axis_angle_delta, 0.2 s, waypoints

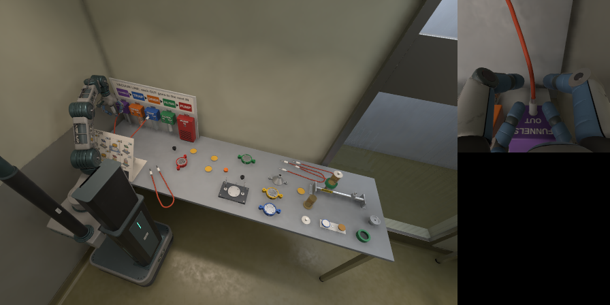R 294 -617 202, 1 -8 -100, 74 -67 6, 46, tips 0 -32 157, 32 0 157, 0 32 157, -33 0 157. Base. Camera -811 338 1183, 15 -65 -75, -96 -29 6

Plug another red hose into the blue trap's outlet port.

position: -2.9 0.9 2.7; rotation: -0.44 0.16 0.89 3.4; gripper: 4.5; thumb: 0.0 0.0 0.0; index: -0.1 0.0 0.0; middle: 0.0 0.0 0.0; ring: 0.0 0.0 0.0
base: 0.0 0.0 0.0
